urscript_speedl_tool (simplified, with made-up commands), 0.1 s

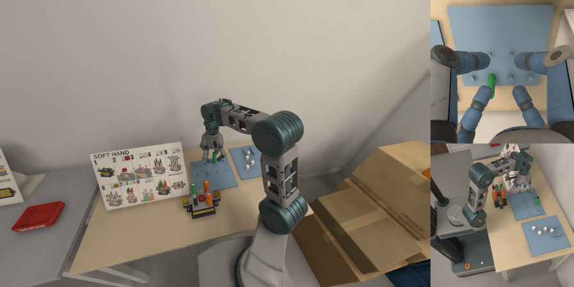R -14 548 516, 0 100 -1, -84 0 54, 50, tips 0 -35 157, 34 0 157, 0 34 157, -35 0 157. Base. Camera 748, 0 67 75, 100 0 0

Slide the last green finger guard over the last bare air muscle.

speedl(in_tool([-0.180, 0.098, 0.087, 0.00, 0.00, 0.00]), a=5)
rq_move(175)
set_thumb([0.000, 0.000, 0.000])
set_index([0.000, 0.000, 0.000])
set_middle([0.000, 0.000, 0.000])
set_ring([0.000, 0.000, 0.000])
set_base([0.000, 0.000, 0.00])
